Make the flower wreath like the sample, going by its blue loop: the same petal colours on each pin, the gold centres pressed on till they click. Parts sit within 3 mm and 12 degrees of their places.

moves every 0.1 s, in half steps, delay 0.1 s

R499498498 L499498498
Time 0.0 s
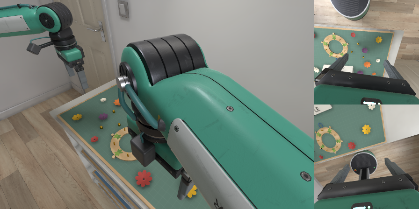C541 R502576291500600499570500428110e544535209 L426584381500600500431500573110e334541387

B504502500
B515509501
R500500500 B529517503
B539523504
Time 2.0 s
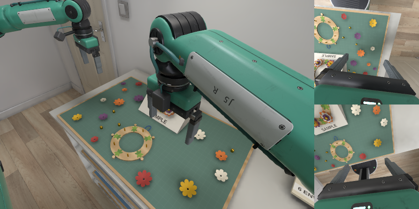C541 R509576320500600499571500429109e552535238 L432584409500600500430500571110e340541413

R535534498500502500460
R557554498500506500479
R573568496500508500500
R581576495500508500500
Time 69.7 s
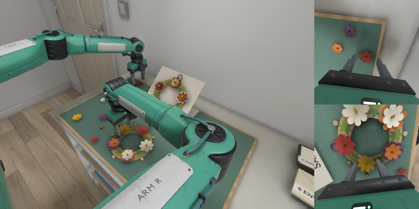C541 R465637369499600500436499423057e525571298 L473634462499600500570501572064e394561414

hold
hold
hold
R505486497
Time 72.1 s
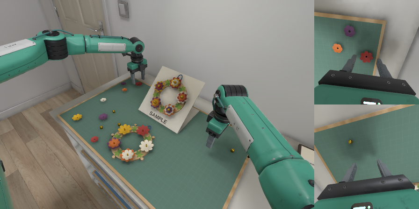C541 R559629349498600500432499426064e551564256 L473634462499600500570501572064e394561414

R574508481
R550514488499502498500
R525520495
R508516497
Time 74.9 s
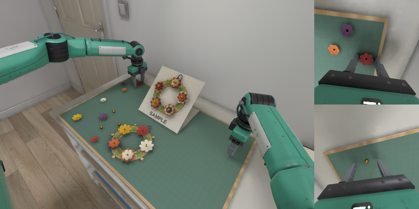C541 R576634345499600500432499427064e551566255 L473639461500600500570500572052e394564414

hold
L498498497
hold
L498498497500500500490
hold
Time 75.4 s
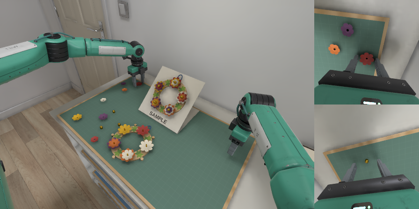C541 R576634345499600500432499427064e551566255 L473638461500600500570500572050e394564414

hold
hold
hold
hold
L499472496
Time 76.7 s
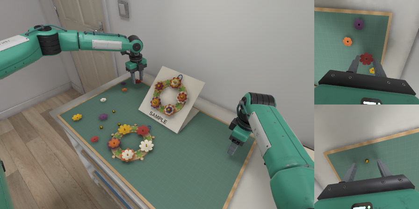C541 R576634346499600500432499427064e551566256 L473628452500600500573500568042e387557416

hold
hold
L495494475500502500500
L493492447500504500500
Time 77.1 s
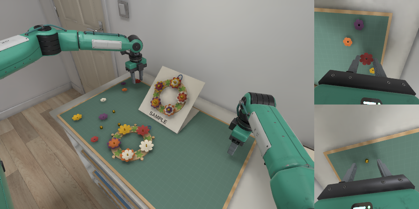C541 R576634345499600500432499427064e551566255 L473628452500600500573500568042e387557416

L490492422500508500500
L489496403500512500500
L491498392500514500500e479494505
L499498389500516500500e493492500
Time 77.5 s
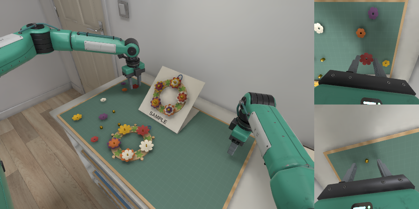C541 R576634345499600500432499427064e551566255 L470627432500600501579500562042e379556417

L508498388498518501500e509496499
L517500387498518501500e527500496
L524498389498518501500e535502495
L526498390499518498500e542502493
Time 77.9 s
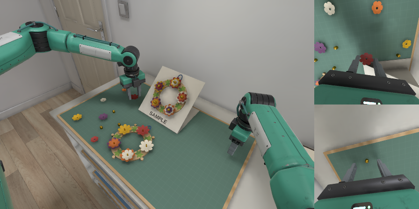C541 R576634345499600500432499427064e551566256 L473627411500600501585500552042e380554417

L529498390499518498500e549500491
L529500393500518500500e557500488
L530498392498518501500e560500485
L530498392498518501500
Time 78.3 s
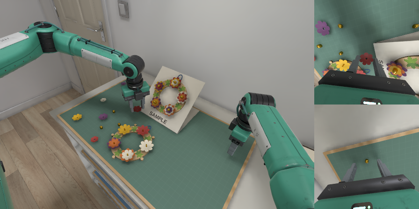C541 R576634345499600500432499427064e551566256 L479628388500600501591500540042e390554415

L530498392500518500500
L529498393500518500500
L527498394500516500500
L526500400500514500500e571506469
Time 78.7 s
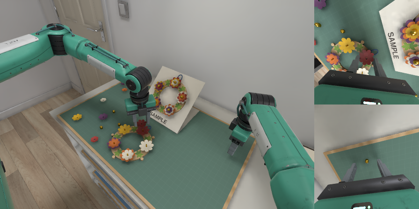C541 R576634345499600500432499427064e551566256 L486627363499600501596500527042e408555409

L523502414499512498500e562504470
L519504432497510499500e551506475
L511512456
L504516478500502500500
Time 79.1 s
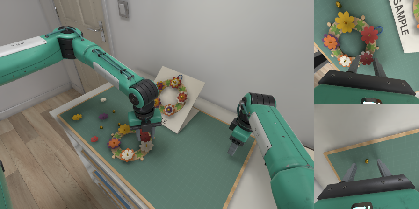C541 R576634345499600500432499427064e551566256 L490628349499600500598501520042e417555405

L499510491
hold
L497498499
hold
hold
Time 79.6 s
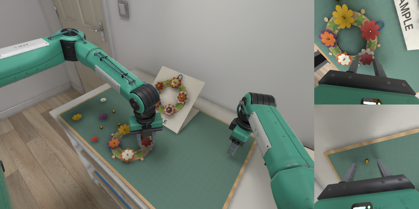C541 R576634345499600500432499427064e551566256 L491630347499600500598501520042e419557403

hold
L498498501
L497498502
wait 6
L497504499
L499508498499502498500
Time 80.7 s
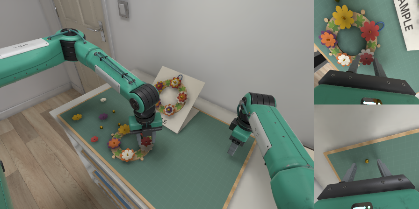C541 R576634345499600500432499427064e551566256 L491630347499600500598501520042e419557403

L499514498
L497518499
L497518499
L497514499
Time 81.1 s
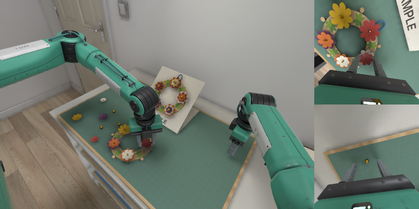C541 R576634345499600500432499427064e551566256 L491634347500600500598500519042e419559403

L497508499
hold
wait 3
L497498499500500500507
hold
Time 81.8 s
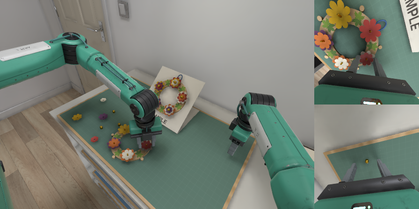C541 R576634345499600500432499427064e551566256 L491636347500600500598500519042e419560403

hold
hold
hold
hold
L496488508
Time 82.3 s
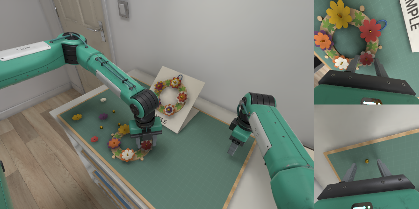C541 R576634345499600500432499427064e551566256 L491636347500600500598500519049e419560403

L491472518
L482466544
L469474575500498500500e444480531
L461486595e427484535
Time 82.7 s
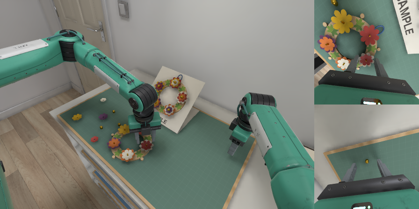C541 R576634345499600500432499427064e551566256 L488631354500600500598500519049e411556407

L456494603500498500500
L457496604
L457498604500498500500
L457498604e430496519
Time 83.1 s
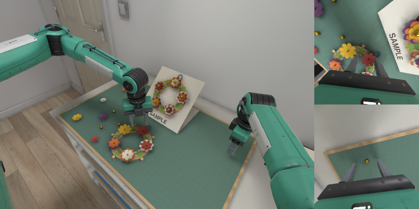C541 R576634345499600500432499427064e551566256 L480630375500600499598500520049e394556414

L457498604503498501500
L459498603503498501500
L459500603500498500500
L457498604500498500500
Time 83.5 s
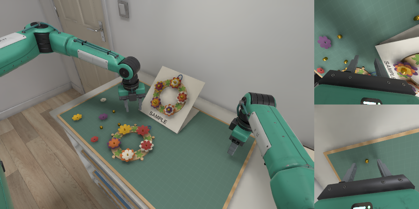C541 R576634345499600500432499427064e551566256 L472630395500600500598500521049e384555416

L457498604e456500503
L458498601500498500500e461496503
L460498600e472500502
L460498600503498501500e474502501
